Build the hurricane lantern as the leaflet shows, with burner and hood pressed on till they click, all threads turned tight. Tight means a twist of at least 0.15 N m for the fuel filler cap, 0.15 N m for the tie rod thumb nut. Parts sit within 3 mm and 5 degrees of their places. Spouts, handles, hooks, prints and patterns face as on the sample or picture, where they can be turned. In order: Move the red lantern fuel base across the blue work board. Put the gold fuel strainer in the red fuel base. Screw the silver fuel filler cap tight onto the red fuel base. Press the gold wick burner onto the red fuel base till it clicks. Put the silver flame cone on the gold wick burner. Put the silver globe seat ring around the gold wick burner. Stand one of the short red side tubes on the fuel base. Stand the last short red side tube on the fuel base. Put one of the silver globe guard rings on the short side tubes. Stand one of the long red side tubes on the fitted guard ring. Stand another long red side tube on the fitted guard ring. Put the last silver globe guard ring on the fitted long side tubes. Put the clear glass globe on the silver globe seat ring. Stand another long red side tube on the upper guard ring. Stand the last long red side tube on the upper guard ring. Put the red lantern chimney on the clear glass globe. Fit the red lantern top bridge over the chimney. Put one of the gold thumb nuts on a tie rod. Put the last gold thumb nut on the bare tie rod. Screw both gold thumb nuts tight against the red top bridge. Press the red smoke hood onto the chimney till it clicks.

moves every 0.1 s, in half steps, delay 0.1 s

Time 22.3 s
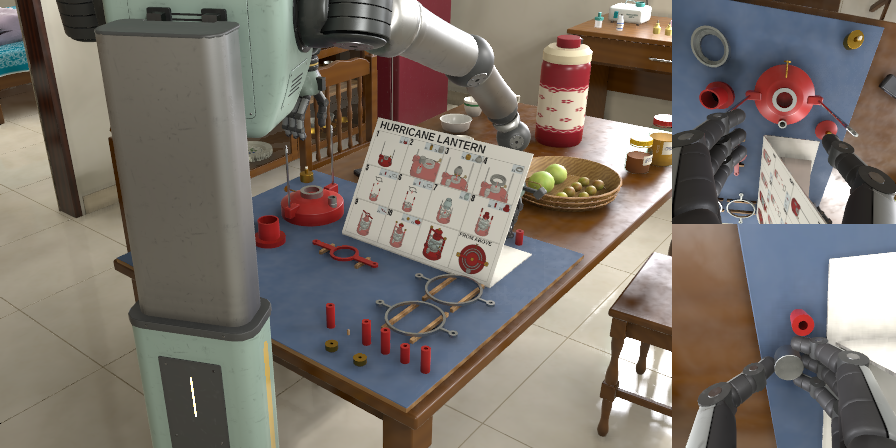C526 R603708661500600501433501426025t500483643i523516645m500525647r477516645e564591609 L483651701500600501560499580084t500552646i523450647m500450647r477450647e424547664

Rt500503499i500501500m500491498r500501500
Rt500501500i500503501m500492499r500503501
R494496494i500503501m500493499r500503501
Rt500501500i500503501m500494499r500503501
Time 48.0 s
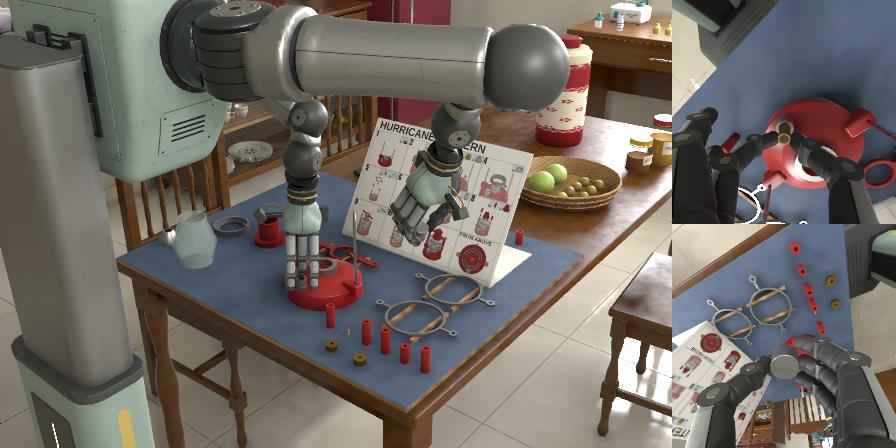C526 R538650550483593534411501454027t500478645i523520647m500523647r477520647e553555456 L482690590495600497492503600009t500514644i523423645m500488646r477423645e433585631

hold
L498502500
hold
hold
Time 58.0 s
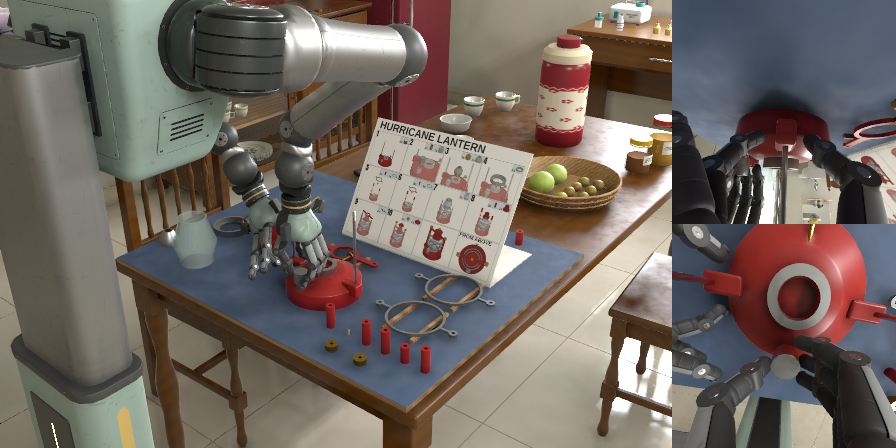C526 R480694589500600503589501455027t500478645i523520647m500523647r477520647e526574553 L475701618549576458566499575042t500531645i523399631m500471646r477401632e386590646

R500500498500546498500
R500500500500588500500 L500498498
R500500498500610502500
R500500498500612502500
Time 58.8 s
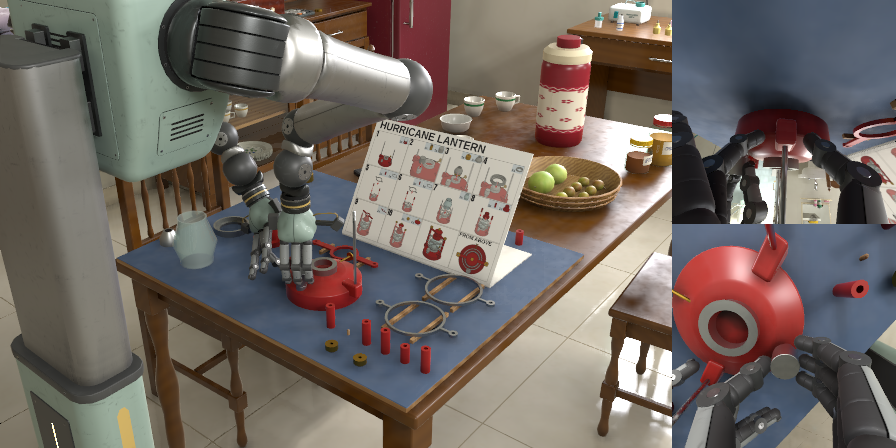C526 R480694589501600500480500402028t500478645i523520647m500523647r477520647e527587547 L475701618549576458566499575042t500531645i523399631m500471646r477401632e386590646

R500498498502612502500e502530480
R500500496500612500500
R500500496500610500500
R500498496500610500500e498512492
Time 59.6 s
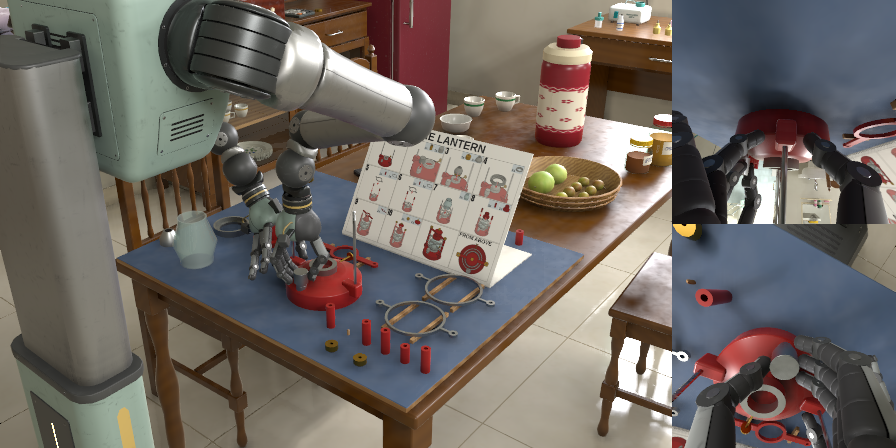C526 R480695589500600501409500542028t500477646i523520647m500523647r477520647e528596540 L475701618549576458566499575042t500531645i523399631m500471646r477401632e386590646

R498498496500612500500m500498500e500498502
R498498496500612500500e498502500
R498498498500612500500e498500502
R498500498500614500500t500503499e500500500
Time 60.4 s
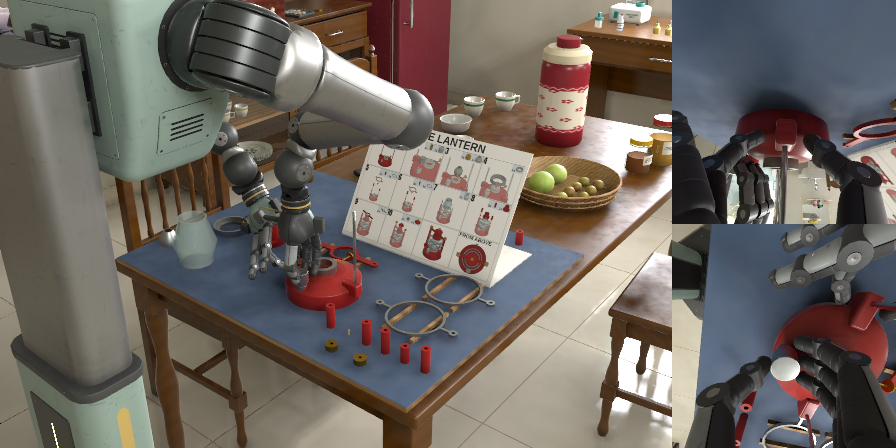C526 R480695589500600501538499593028t500478645i523520647m500523647r477520647e528597540 L475701618549576458566499575042t500531645i523399631m500471646r477401632e386590646

R500498498500504500500
hold
Rt500502499 Lt500498500i500498498m500501500r500496497
R502498496t500501500m500499500 Lt500495500m500505500
R502498496500498500500t500499500m500501500 Lt500491500m500508500
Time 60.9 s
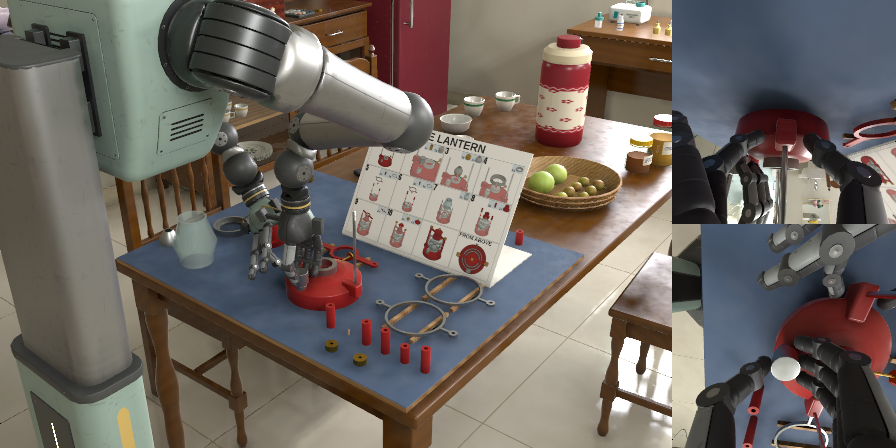C526 R480695589500600500542500591028t500478645i523520647m500523647r477520647e528598539 L475701618549576458566499575041t500530645i523399631m500472646r477399631e386590646

R502498496i500501500r500501500 Lt500489500i500498498m500511500
R502498496500498500500t500499500i500502500m500501500r500502500 Lt500496499m500505499
R500494496500496500500t500498500i500502500m500501500r500502500 Lt500484494i500501500m500524490r500503502
R500490498500490500500t500496500i500504500m500503500r500504500e502486508 L500498498t500499500i500498498m500501500r500500499
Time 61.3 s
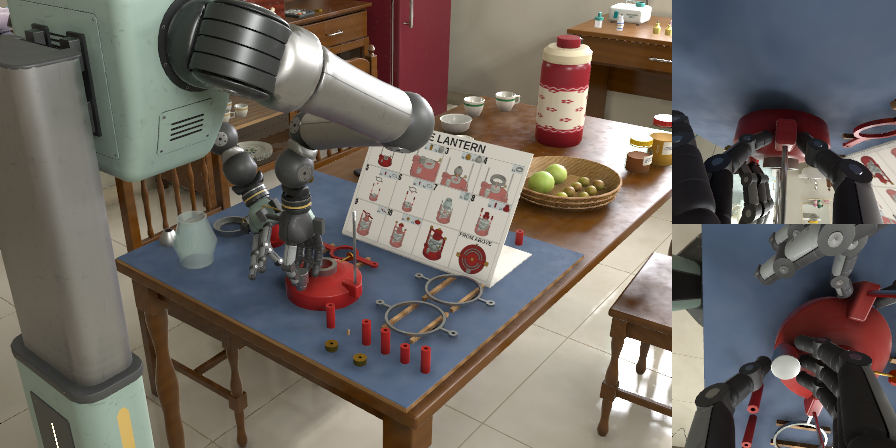C526 R480694589500600500541500591030t500477645i523521647m500524647r477521647e528598539 L475701618549576458566499575023t500522645i523400631m500481646r477397629e386590646

R500488498500456500500t500493500i500507500m500506500r500507500e504476514 Lt500499500m500500501r500499499
R500488498500416500500t500492499i500508500m500506499r500508500e506470516 Lt500484494i500497498m500522490r500502502
R502494496500396500500m500503499e506470516 Lt500470484i500501501m500542472
R504496496500392500500t500497500i500503500 Lt500465479i500505504m500546464r500506505
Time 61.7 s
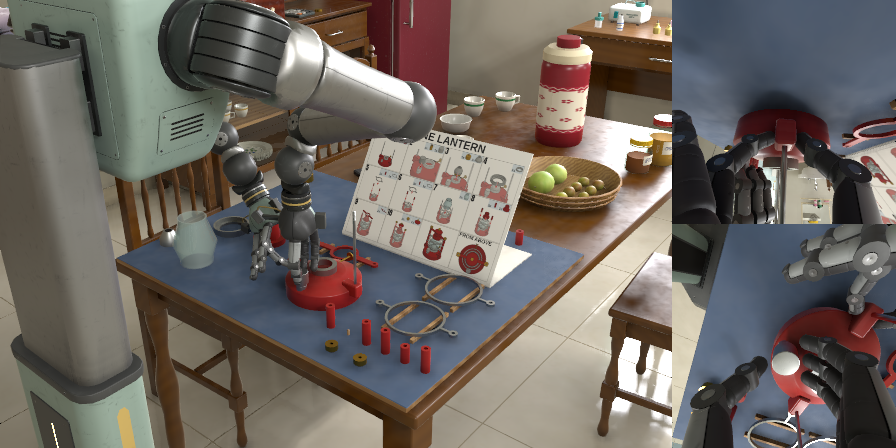C526 R480692589500600500497500600042t500470645i523528647m500530647r477528647e529592542 L475701618549576458566499575016t500519644i523401632m500485645r477399630e386590646

R502498496500392500500t500499500 Lt500468481i500507506m500543468r500506505
R502498498500392500500e498466522 L500496498t500469483i500507505m500543470r500506505
R502498498498392500500 Li500506504m500543471r500507505
R502498498500390500500 Lt500470484m500542471r500507505
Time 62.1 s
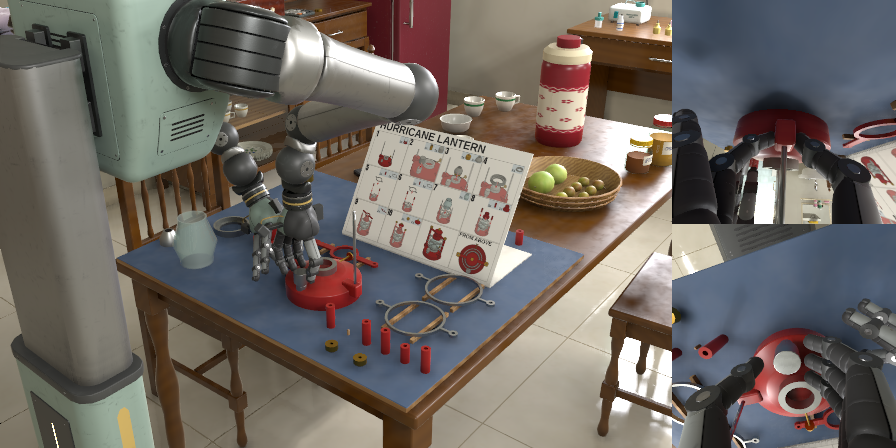C526 R481692589500600500432500573044t500468645i523530647m500530647r477530647e529587545 L475701618549576458566499575015t500518643i523408638m500485645r477405635e386590646

R502500498500390500500e494464522 Lm500542472r500507504
R502498498500390500500 Lt500471485r500507504
R500498500500392500500
R500498498498388500500 Li500496498r500506503
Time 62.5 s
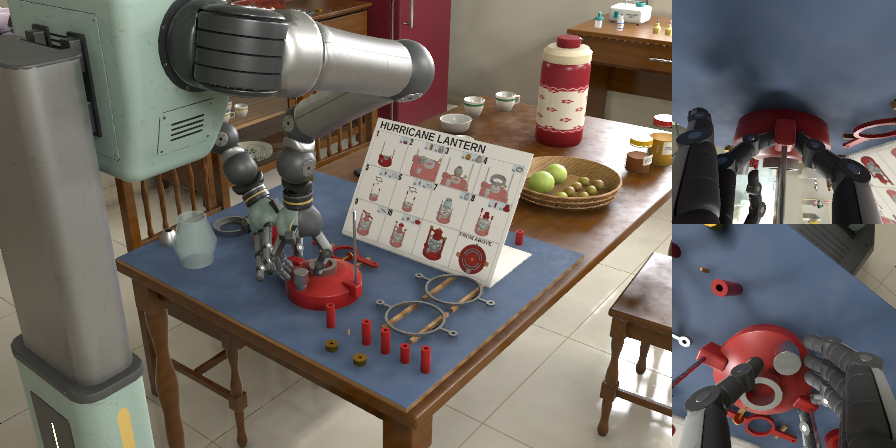C526 R481692589500600501401500489044t500468645i523530647m500530647r477530647e528577551 L475701618549576458566499575015t500518643i523415642m500485645r477414641e386590646

R500498498498388500500
R500498498500390500500e492482512 Lm500541473r500505502
R500498498500390502500e498498502
R498498498500390502500e498498502 Li500501500r500503501
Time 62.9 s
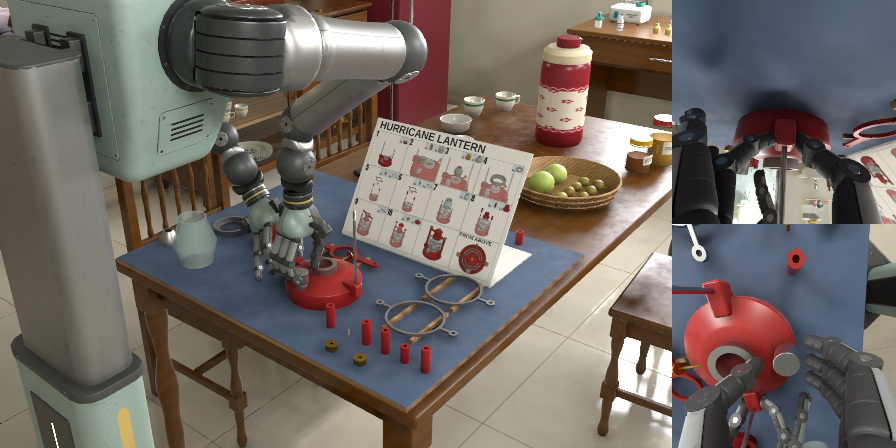C526 R481692589501600500434501424044t500468645i523530647m500530647r477530647e526573554 L475701618549576458566499575015t500518643i523412641m500485645r477419644e386590646

R498500498500392500500e496498504
R498500498500390500500e498506500 Li500502501
R498498498500390500500e500508498 Li500505502
R498498496500392500500e498498502
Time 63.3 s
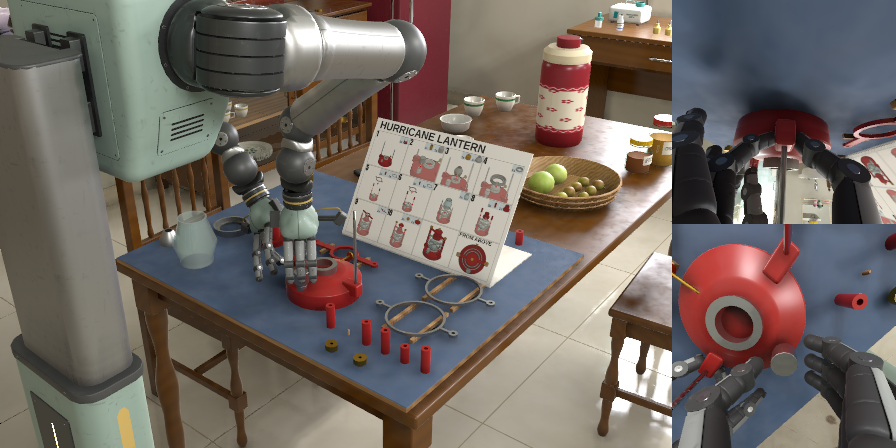C526 R480692589500600500513500401044t500468645i523530647m500530647r477530647e525573554 L475701618549576458566499575015t500518643i523413641m500485645r477422645e386590646

R498498496500390500500e498498502 Li500505502
R498498498500390500500e500502500 Li500505502
R498502496500388500500e498508500
R500504494500390500500e498506500
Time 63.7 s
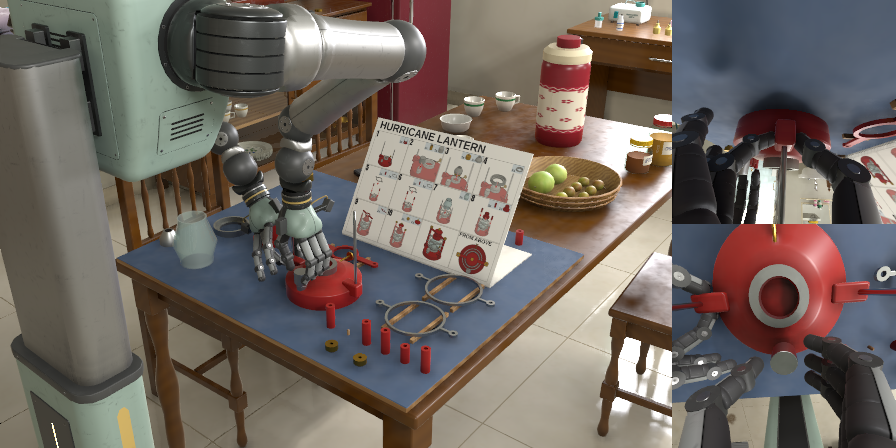C526 R480692589500600500587500451044t500468645i523530647m500530647r477530647e525573554 L475701618549576458566499575015t500518643i523420644m500485645r477422645e386590646

R500508494500388502500
R500510496500398502500
R500506500500438500500
R502502502500478500500
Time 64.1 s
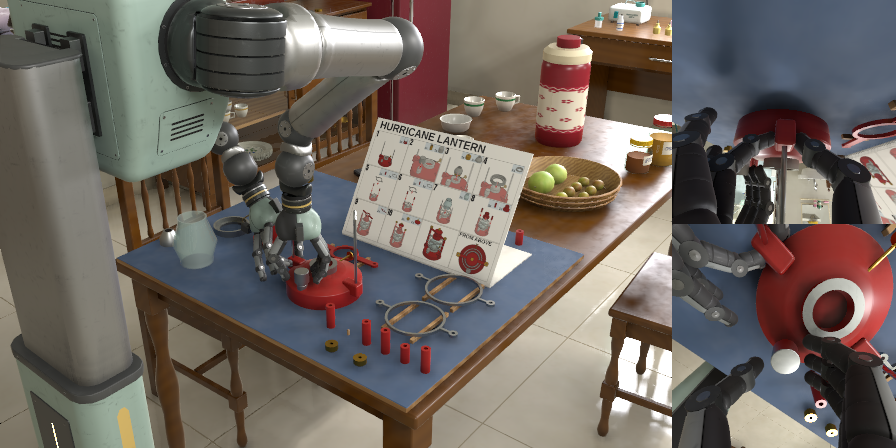C526 R480694588500600500598500520044t500468645i523528646m500530647r477530647e524571556 L475701618549576458566499576015t500518643i523422645m500486645r477422645e386590646

R502500500500496500500i500503501
hold
Ri500504501
R502498500i500505501
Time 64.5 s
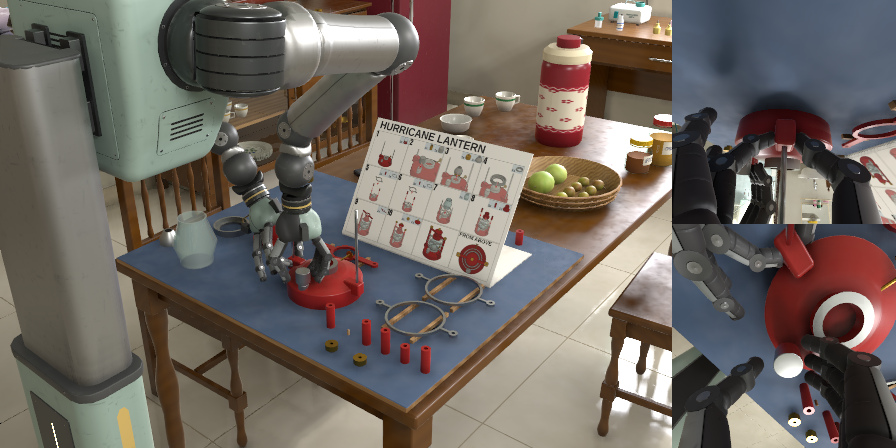C526 R480694589500600500595500530044t500468645i523527646m500530647r477530647e523570557 L475701618549576458565499576015t500518643i523422645m500485645r477422645e386590646

R504498504502500500500
Ri500506501
Ri500507501
hold
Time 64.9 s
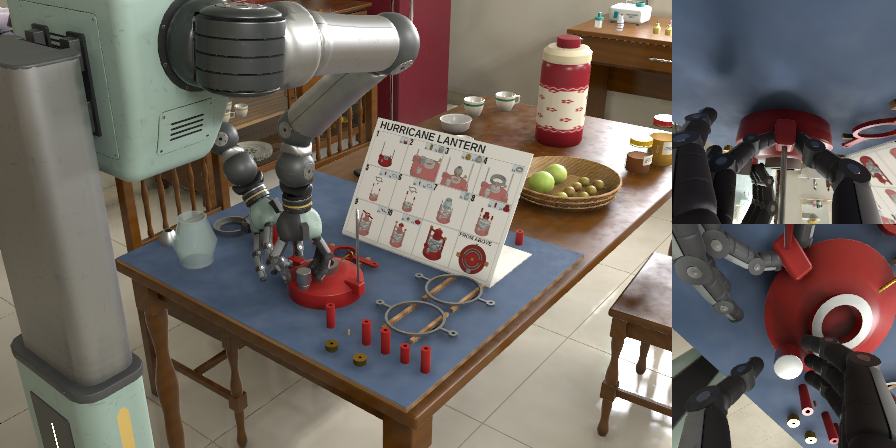C526 R480694589500600501595500530044t500468645i523527646m500530647r477530647e523570557 L475701618549576458565499576015t500518643i523422645m500485645r477422645e386590646

Ri500508501
Rt500502500i500502501m500498500r500498500 Lt500472486
Rt500505500i500497501m500495500r500495500
R502498500500502500500i500496500r500495500
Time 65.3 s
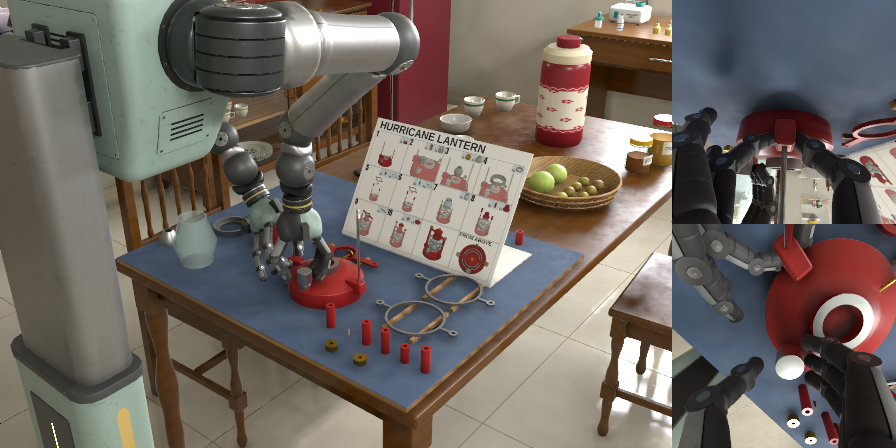C526 R480694590500600501595500530043t500469645i523528646m500529647r477529647e523570557 L475701618549576458565499576015t500518643i523422645m500485645r477422645e386590646

Rt500505500i500495500m500495500r500495500
R498500498500502502500t500505500i500495500m500495500r500495500
R498500496500504500500t500505500m500495500r500495500
R500498496500510500500t500502500i500499500m500499500r500499500
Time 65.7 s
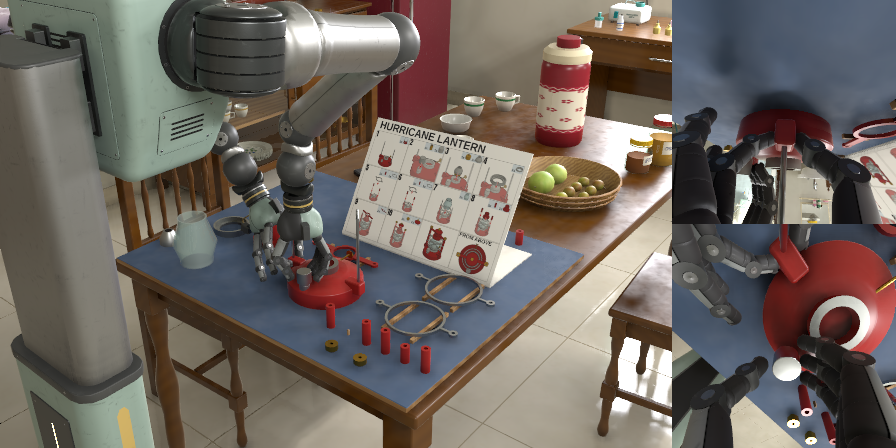C526 R481694590500600501596500529032t500475645i523522647m500524647r477523647e523570556 L475701618549576458565499576015t500518643i523422645m500485645r477422645e386590646

R498498498500546500500t500507498i500498499m500497499r500498499
R498500498500588500500t500513495i500494498m500493498r500495498
R500500498500608500500t500516494i500492498m500490497r500491498
R502500498502610500500m500489497
